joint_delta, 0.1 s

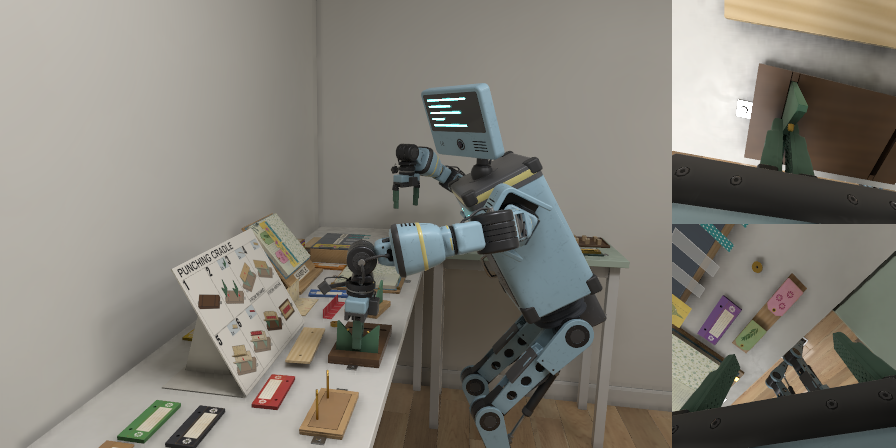R joints 138 83 -78 125 111 -114 90, 344 -397 216, 1 0 -100, -69 -73 0, 110. L joints -35 110 51 74 103 -76 -10, 511 589 41, 5 0 -100, -16 -99 0, 5. Torso joints 381. Base. Camera 474 1793 562, 7 -98 -19, -100 -7 -1

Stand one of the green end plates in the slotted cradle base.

R500501500500500500499500 L481524496473517490491495
